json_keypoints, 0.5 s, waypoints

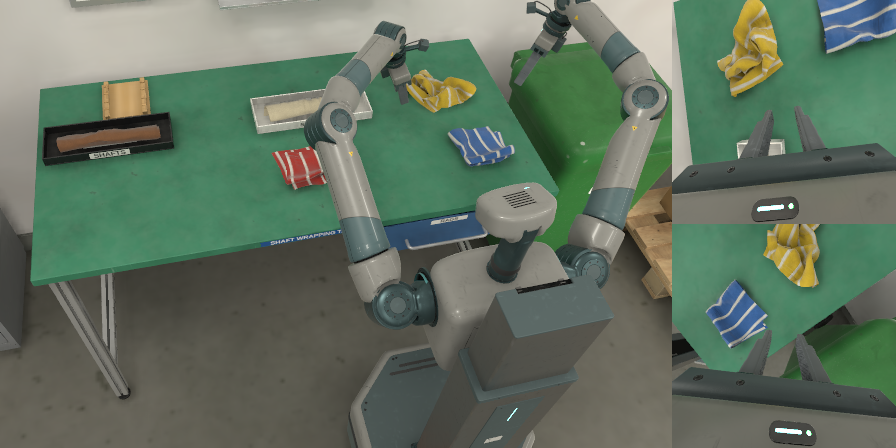R 688 -341 1030, 5 22 -97, 71 -69 -12, 43. L 741 8 975, 18 -31 -93, -98 -6 -17, 38. Base. Camera -574 588 2195, 58 -18 -80, -24 -97 5
{"right": {"points": [682.0, -368.0, 1146.5, 665.9, -319.4, 1033.4, 711.1, -363.3, 1025.9]}, "left": {"points": [718.9, 45.4, 1086.9, 711.9, 6.6, 969.8, 769.4, 10.1, 979.9]}, "base": [0.0, 0.0, 0.000]}

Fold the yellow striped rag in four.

{"right": {"points": [680.9, -379.3, 1145.3, 676.5, -319.9, 1036.4, 702.4, -376.2, 1023.1]}, "left": {"points": [757.6, -26.1, 1068.1, 753.6, -72.8, 953.8, 810.8, -68.4, 964.9]}, "base": [0.0, -0.1, 0.000]}
